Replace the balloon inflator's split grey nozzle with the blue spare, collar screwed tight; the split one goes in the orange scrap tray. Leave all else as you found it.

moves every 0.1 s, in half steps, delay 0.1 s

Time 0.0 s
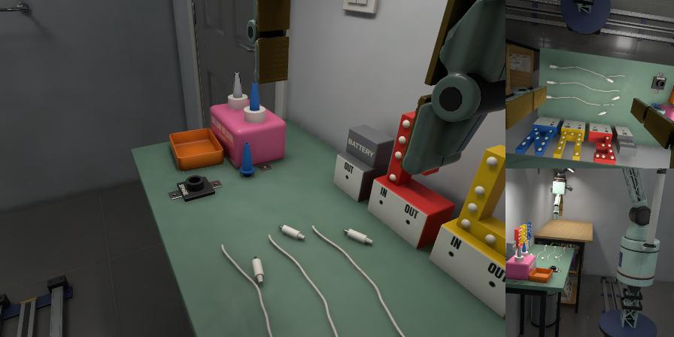C531 R517528309500600500456500590176e448364255

hold
R500504500
R500514500e500514500
R500528500e498530500
R500540500e498542500
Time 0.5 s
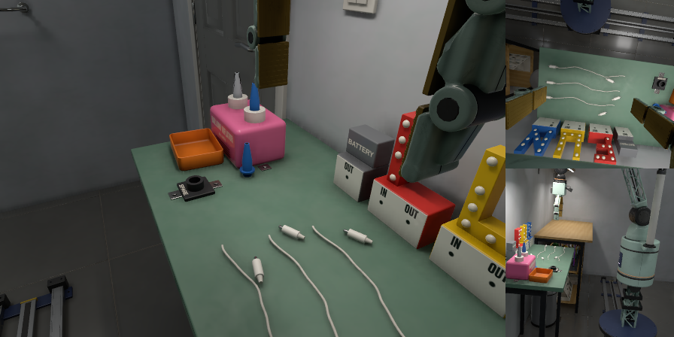C531 R517530309500600500457500590176e448365255

R500550500e502546502
R500552500e504546504
R500548502e502544502
R500544500e500542500
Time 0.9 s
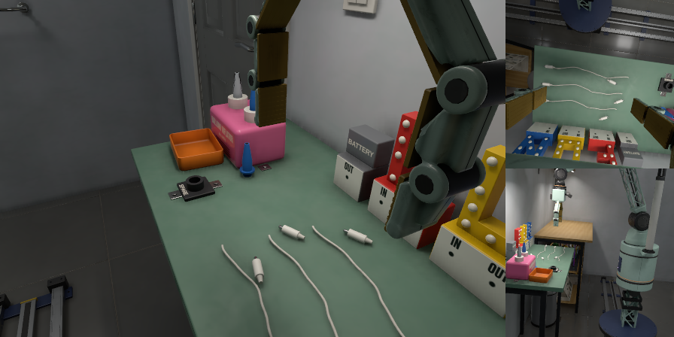C531 R517540309500600500457500590176e449374256

R500544500e500542500
R500544500e500542500
R500540500e498542500
R500540500e498542498
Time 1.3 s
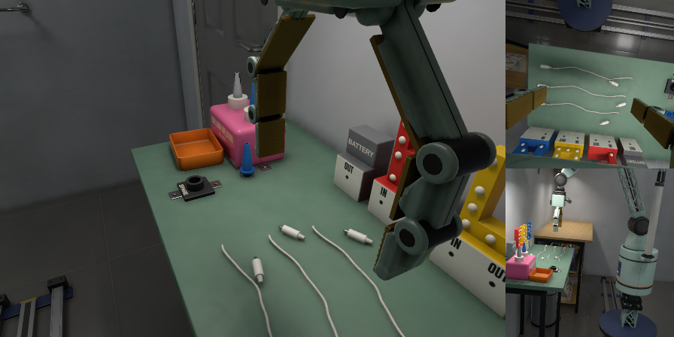C531 R517550309500600500457500590176e449383256

R500542500e500542500
R500542500e500542500
R500540500e498542498
R500536500e496542496
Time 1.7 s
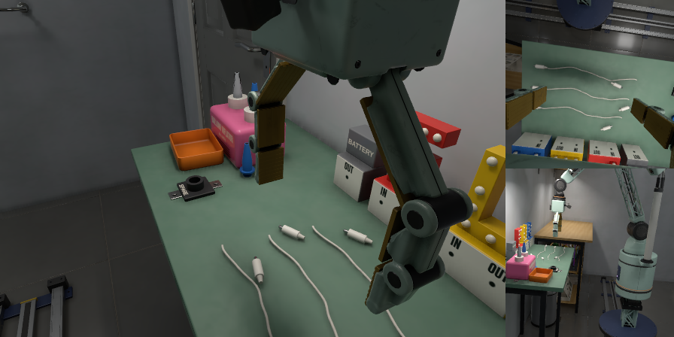C531 R517558309500600500457500590176e449392256

R500528500e492536493
R500514500e494520496
hold
hold
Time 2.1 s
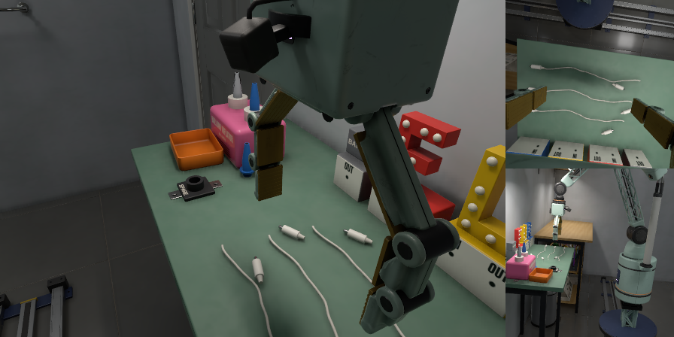C531 R517563309500600500457500590176e448400255

hold
hold
R493496520500504500500
R485490541500512500500
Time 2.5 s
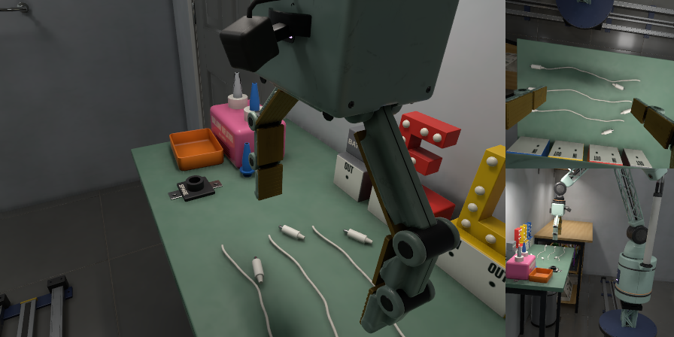C531 R517563309500600500457500590176e448399255

R475482566500522500500
R470478584500530500500
R467474598500538500500
R465476600502544502500
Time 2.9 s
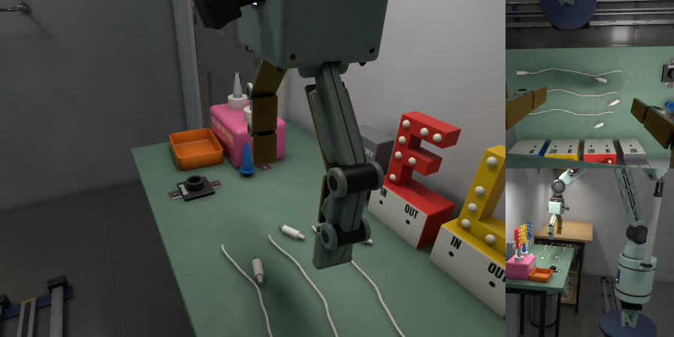C531 R512559324501600499474501597176e445400260

R463474600502550502500
R463474600502552500500
R465474602504554500500
R465474600504556502500
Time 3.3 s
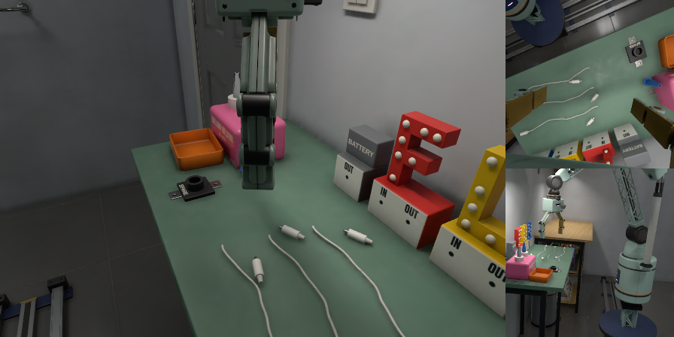C531 R504553346501600498511502599176e442402270

R465476602504556502500
R465476602504552500500
R465474600504548500500
R465474600504546502500
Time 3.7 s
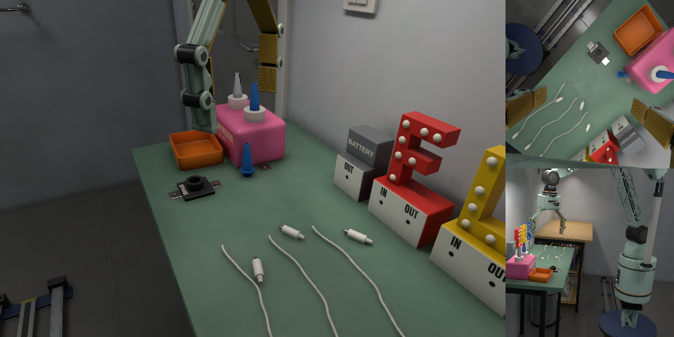C531 R497547367501600498550501587176e440406280

R465476596504540502500
R470478588504532500500
R477484569504520500500
R485490545504512500500
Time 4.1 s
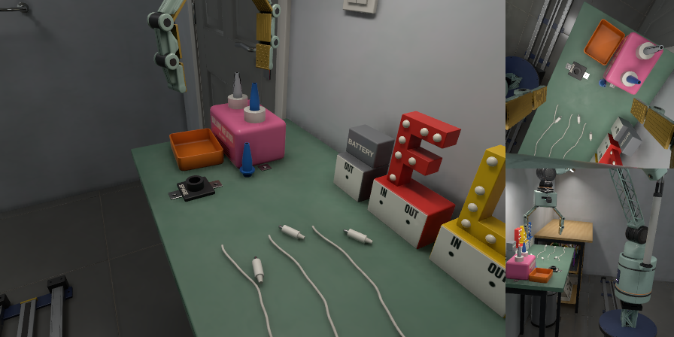C531 R490542386501600498572501570176e438411291

R495494520
R500498506
hold
hold
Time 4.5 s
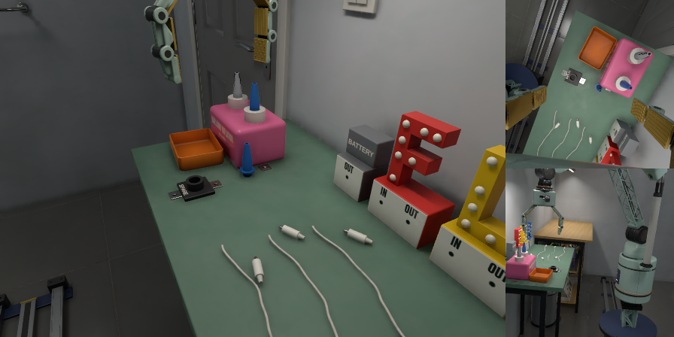C531 R489541391501600499574500567176e438412294

R501500520502504502460
R503502544500508500460
R507508575500516500460
R509510597500524500460
